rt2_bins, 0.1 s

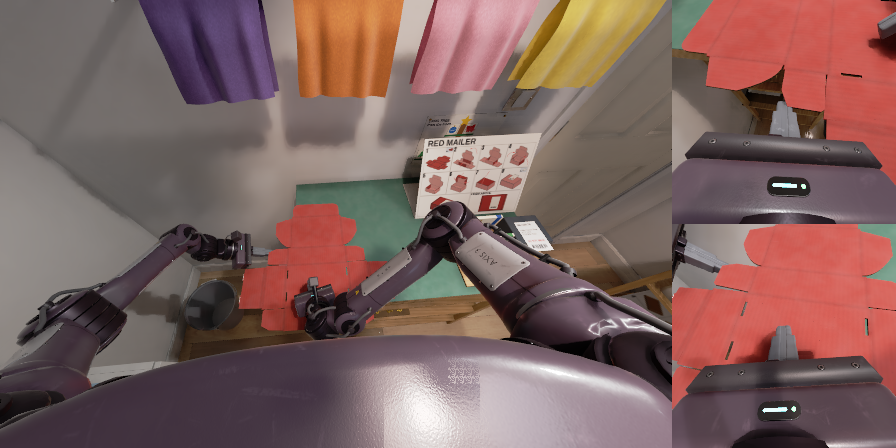R 378 55 872, 74 17 -65, 23 -97 0, 0. L 513 208 849, 17 -76 -63, -99 -12 -12, 0. Base. Head -5 56. Camera 128 -4 1587, 55 -5 -83, -9 -100 0

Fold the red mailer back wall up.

0 127 128 123 128 127 128 255 128 124 137 124 128 128 255 128 128 128 128 128
